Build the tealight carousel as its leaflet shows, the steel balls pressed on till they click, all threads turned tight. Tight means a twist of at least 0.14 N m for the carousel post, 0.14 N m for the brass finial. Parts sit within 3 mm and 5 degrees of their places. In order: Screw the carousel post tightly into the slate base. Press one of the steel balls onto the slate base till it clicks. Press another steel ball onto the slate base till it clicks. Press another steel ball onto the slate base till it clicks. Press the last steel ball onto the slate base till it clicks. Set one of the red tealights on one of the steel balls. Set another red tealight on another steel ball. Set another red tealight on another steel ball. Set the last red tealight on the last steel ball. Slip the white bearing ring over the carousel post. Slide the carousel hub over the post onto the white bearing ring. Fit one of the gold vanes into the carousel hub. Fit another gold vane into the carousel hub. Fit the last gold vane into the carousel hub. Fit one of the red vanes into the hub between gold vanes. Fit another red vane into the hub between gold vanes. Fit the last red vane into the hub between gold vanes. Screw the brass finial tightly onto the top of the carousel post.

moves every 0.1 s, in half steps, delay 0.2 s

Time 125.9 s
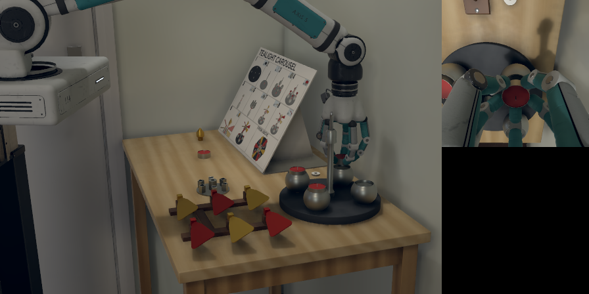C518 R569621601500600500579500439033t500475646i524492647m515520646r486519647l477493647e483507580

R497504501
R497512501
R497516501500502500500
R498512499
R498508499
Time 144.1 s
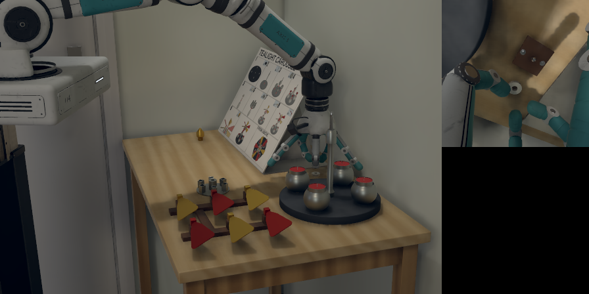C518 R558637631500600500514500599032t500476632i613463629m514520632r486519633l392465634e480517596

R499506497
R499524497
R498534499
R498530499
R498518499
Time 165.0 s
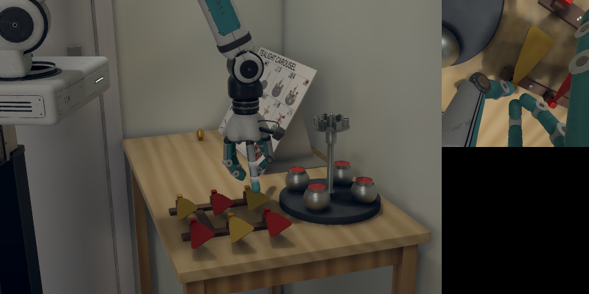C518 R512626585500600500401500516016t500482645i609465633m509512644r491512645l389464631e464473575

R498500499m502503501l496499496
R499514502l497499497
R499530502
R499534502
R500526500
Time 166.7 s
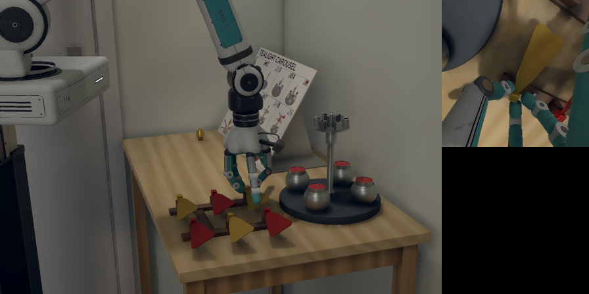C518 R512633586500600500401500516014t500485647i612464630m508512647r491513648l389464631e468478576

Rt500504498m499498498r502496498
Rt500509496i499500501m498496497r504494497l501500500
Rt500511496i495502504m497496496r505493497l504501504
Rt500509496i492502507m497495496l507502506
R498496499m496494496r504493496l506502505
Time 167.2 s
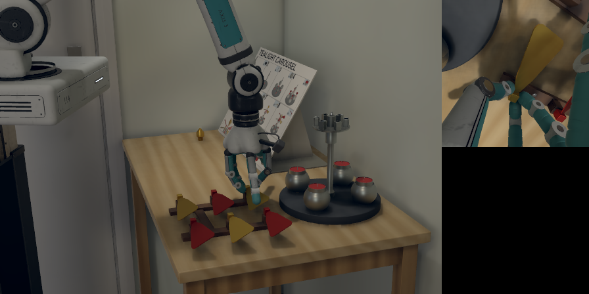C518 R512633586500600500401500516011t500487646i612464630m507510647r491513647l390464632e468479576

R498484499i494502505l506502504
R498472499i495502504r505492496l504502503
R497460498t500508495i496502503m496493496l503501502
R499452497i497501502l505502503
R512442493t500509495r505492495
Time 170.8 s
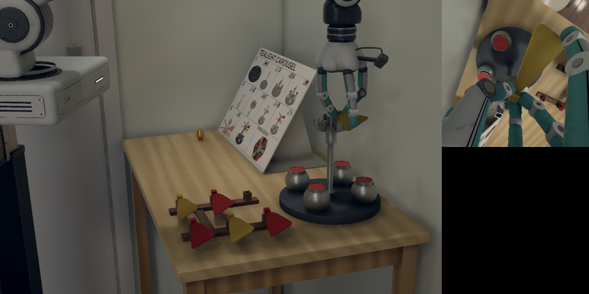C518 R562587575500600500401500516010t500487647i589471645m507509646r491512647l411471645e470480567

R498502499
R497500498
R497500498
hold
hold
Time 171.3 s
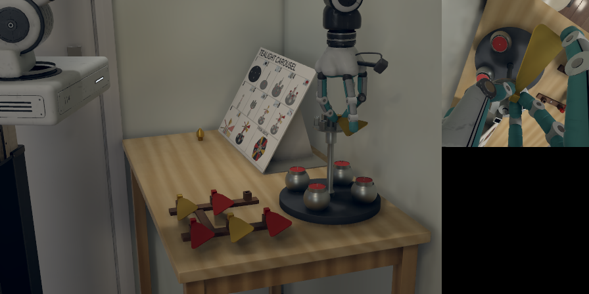C518 R562589575500600500401500516010t500487647i589471645m507509646r491512647l411471645e471480567

R498500499500502500500t500506497m498496497r503495497
R498500499500504500500t500499500m500499500r500499500
R497500498500504500500m500501500r500501500
R497500498500504500500m500501500r499501500
R498498499501504498500t500500499m500501500
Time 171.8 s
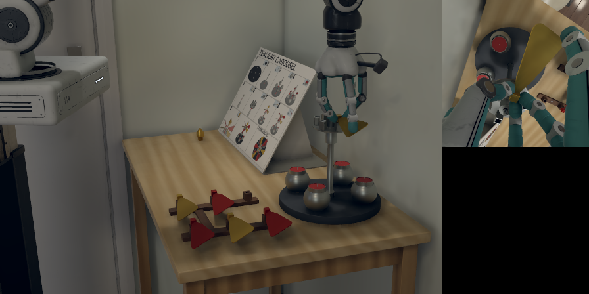C518 R562589575500600500402500518012t500486647i589471645m507510647r491513647l411471645e471480567

R498494499501504498500t500499500i502500499m501501500r499501500l498499499
R497480498t500495500i503499499m503505500r497504500l497499499
R494464498t500494500i513496493m505506500l487496493
R481458496t500496500i514495491m504505500r498502500l484495490
R460464492i515495489l485495490
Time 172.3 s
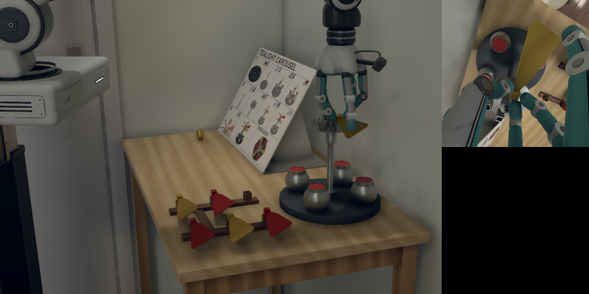C518 R562585575500600500402500521021t500481647i594469643m510514646r488516647l406470643e469478567

R432478485i512496491l489496491
R411494481i509498493l492497494
R405512476i505499496
R405528472499498502500
R411540468l499500499
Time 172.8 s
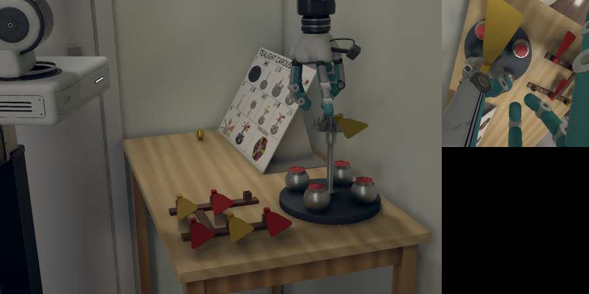C518 R544582571501600500402501521025t500480647i612464630m512517647r488516647l388464630e457465565

R416548464
R421554463500498500500
R425558461
R430560457497498501500
R432562454494498501500
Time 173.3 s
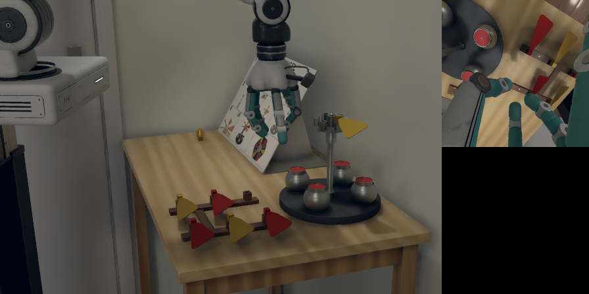C518 R522596562500600500402500519025t500480647i612464630m512517647r488516647l388464629e450460561

R438566453494498501500
R442570453494498501500
R450574456494498501500
R460574463496498499500
R476564479498498499500
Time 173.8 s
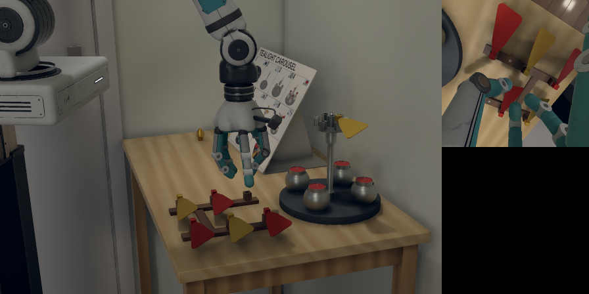C518 R507613551499600496401500517025t500480647i612464630m512517647r488516647l387464629e453462558

R490548490
R497524498
hold
hold
hold
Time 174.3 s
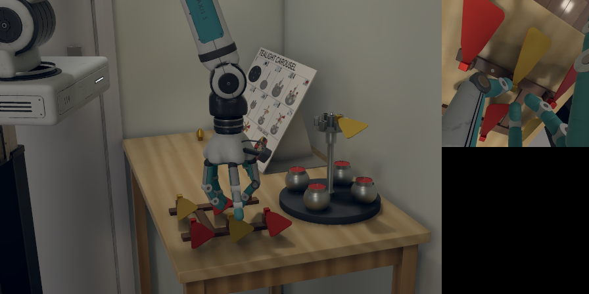C518 R503626547500600495401501516025t500480647i612464630m512517647r488516647l387464629e462470555

R498516499
R498532499503500499500
R497536498
R497526498
R498514499
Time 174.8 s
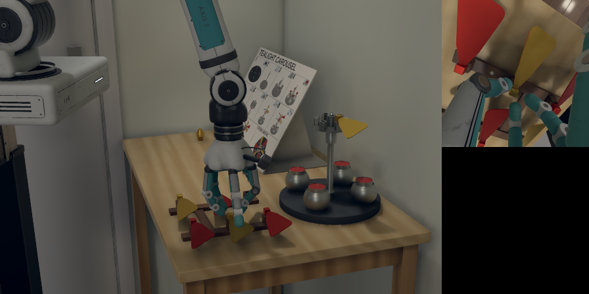C518 R503630547500600496401501516025t500480647i612464630m512517647r488516647l387464629e464472554

hold
R498498499
hold
Rt500502500m499498500r502498500
Rt500505500m497496500r504496500
Rt500505500m497496500r504496500
Rt500506500m497496500r504495500
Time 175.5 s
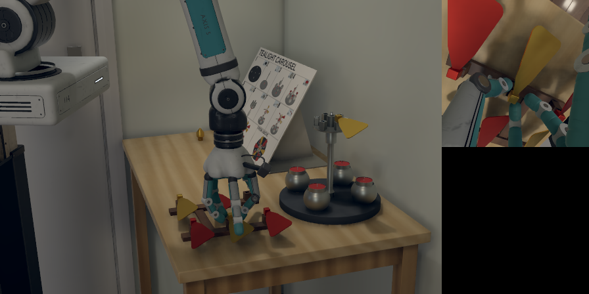C518 R503633547500600496401501516023t500481647i612464630m512516647r488516647l387464629e467475554

Rt500506500m497495500r500499499
Rt500500499m497496500
Rm496495500
Rt500499499m496495499
Rt500503499m499498499r502498499
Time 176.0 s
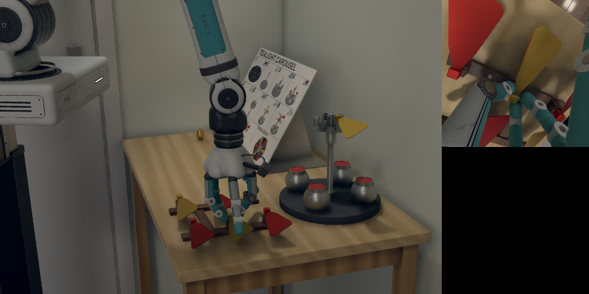C518 R503633547500600496401501516014t500485647i612464630m508510647r490515647l387464629e467475554

Rt500508497i499500501m498497497r504495497l503501502
R498496499t500510495i495501504m497495495r505493496l506502505
R498484499i492502507m496494495l506502505
R499470497t500507496l506502505
R498460499i494502505l506502505
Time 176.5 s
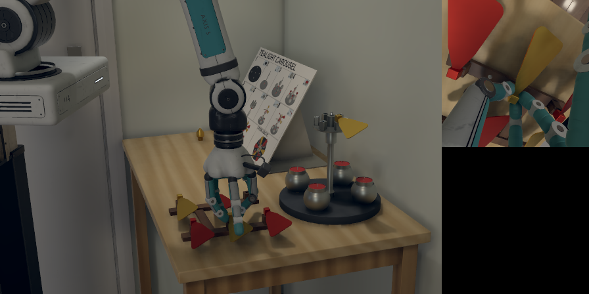C518 R503633547500600496401501516012t500487646i609464632m507509647r490514647l391465632e466474554

R499454502499504502500i494502504l506502504
R503450509504528501500i495502503l506502504
R511448520508554498500i497501502l507502504
R519450530508572498500i494502503l507502504
R526452537503582499500t500509496i493502504m495493496r505492496l506502504
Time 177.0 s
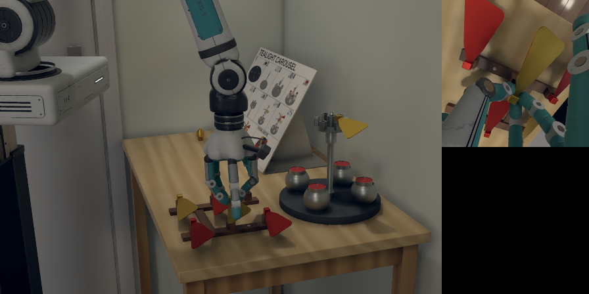C518 R504621549500600498405500530011t500487646i600467639m507509646r490514647l400468639e458466555

R531454540500586500500t500510495i494502503m495492495r505492495l505502503
R532456541500586500500i495502503r506491495l505502503
R534456538500586500500t500510494i495502502l505501502
R535456534502586501500
R538454533503586499500
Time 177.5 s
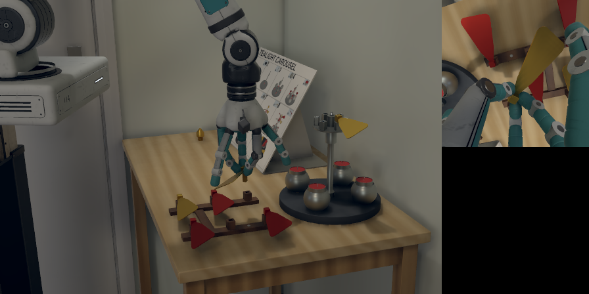C518 R512609560500600500453500588011t500487646i592470644m507509646r491513647l408471644e453462561

R539454532501584498500
R540456530500584500500
R541458528500586500500
R542458527500586500500
R542456527502586501500
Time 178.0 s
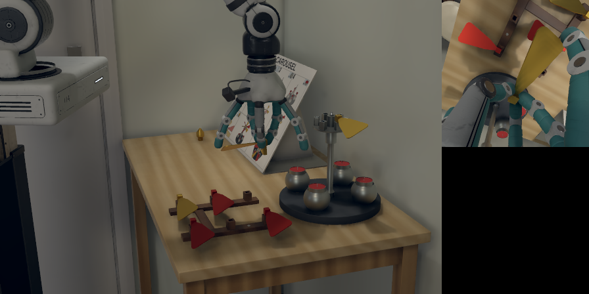C518 R523597569500600500531500595011t500487646i589471645m507509646r491513647l411471645e452461564

R545456526502586501500
R546458524500586500500
R547458523501586498500
R547460523501586498500
R547462523500584500500
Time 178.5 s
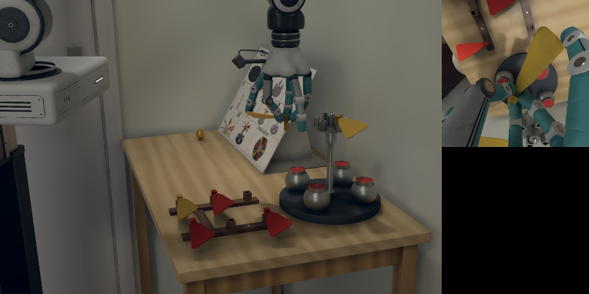C518 R534587575499600500586501550011t500487646i589471645m507509646r491513647l411471645e454463567

R550462522500584500500
R553464522500586500500
R555468523501586498500
R555476523501586498500
R556484524500586500500
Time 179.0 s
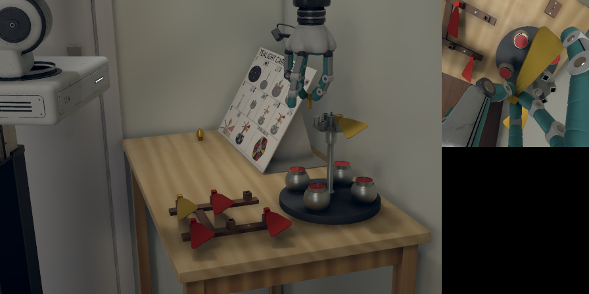C518 R549577582499600500596500473011t500487646i589471645m507509646r491513647l411471645e459467569

R554502525500586500500
R546522522501580498500
R526536511501556498500
R509538504501528498500
R500524500501510498500
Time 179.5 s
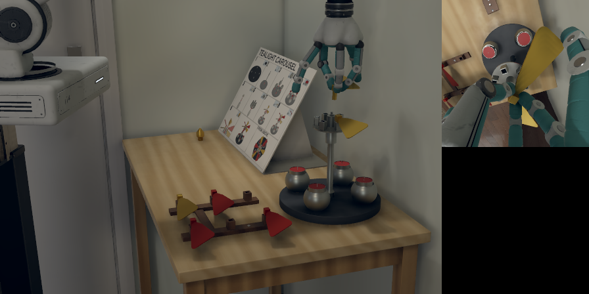C518 R565577589500600500543500410011t500487646i589471645m507509646r491513647l411471645e470480573

Rt500508496r505493496
R497498498t500506496m496494496r504494496
hold
hold
Rt500507497
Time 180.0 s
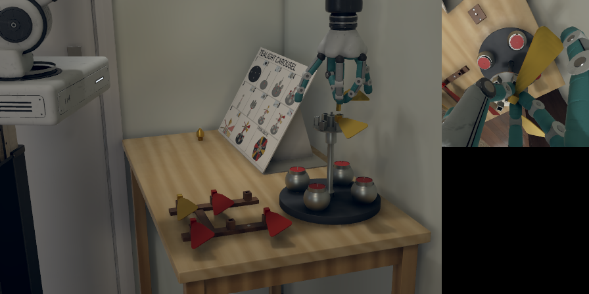C518 R565582590500600501536501407011t500487646i589471645m507509646r491513646l411471645e471482573

R498500499500498500500
R501504498498494499500
R501508498498492499500
R498508499500496500500
R497506498
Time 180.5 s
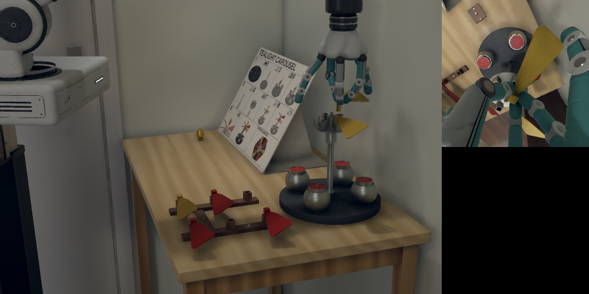C518 R566583590500600500539500408011t500486647i589471645m507509646r491513646l411471645e472482573

R497506498
R498510499
R498514499
R497514498t500508495r503494497
R497512498500502500500
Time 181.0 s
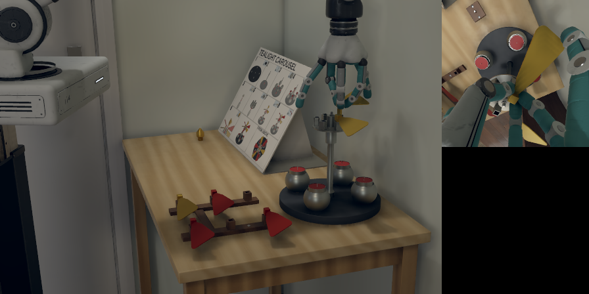C518 R566586590500600500540500408011t500486647i589471645m507509646r491513646l411471645e473484573

R497508498
R498506499500502500500
hold
R497500498
hold
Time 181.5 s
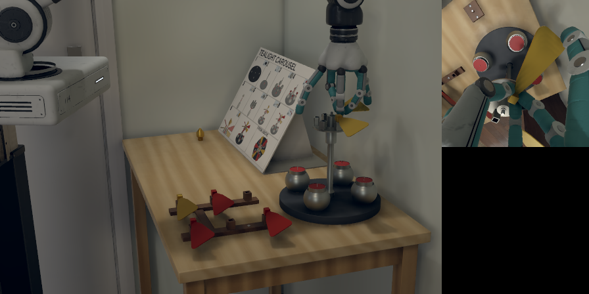C518 R566589590500600500538500408011t500487646i589471645m507509646r491513646l411471645e473485574

hold
hold
R497498498500502500500t500504498m498497498r502497498
R497498498500504500500t500500501m500499500r500499500
R498498499500504500500t500499500m500501500r500501500
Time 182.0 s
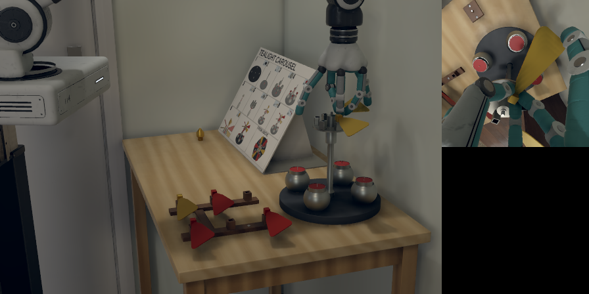C518 R566589590500600500538500407011t500486646i589471645m507509646r491513646l411471645e473485574

R498498499500504500500m500501500r499501500
R497498498501504498500t500499499m500501500
R497494498501504498500i502499499m501501500r499501500l498500499
R497478498t500495500i504499498m504505500r497504500l496499498
R495460497500496500500i512496494m504506500r498503500l486496493
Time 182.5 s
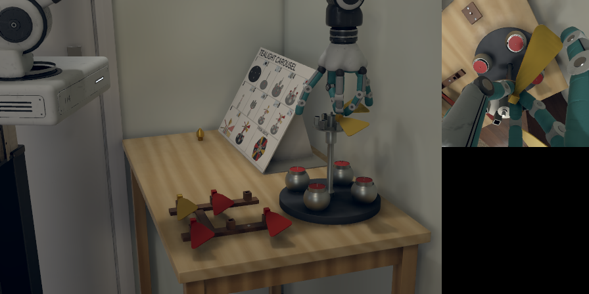C518 R566589590500600500534500406015t500484646i589471645m508510647r490515647l411471645e473485573

R477452494500470500500i513496492r499502500l486495492
R455456491500442500500i515495490r500499500l484495489
R435474489500420500500i512496491r500499500l489496491
R423494489500410500500i510497493l492497493
R421512487500408500500l495499496
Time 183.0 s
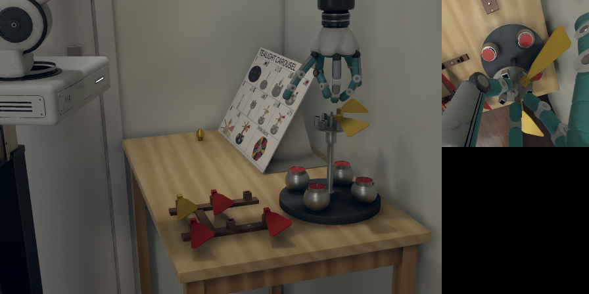C518 R557579588500600500567500426024t500480646i607465634m512516647r488517647l393465634e465474572

R421520487499406502500i502499498
R421528487499406502500i501499499l498500499
R423530489500406500500
R426534488500406500500
R426534488499406502500i501500499
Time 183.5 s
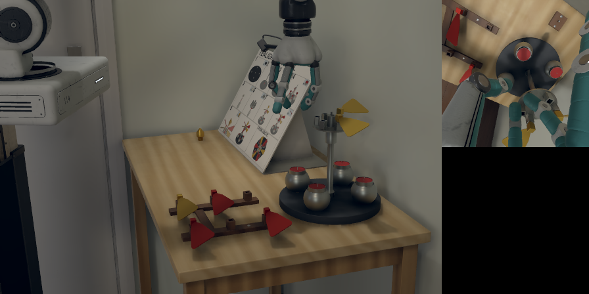C518 R539585586500600500600500495024t500480646i611464631m512516647r488516647l387464629e456465571

R426536488499406502500
R427536489500406500500
R429538487500406500500
R427538486500406500500
R427536486499406502500
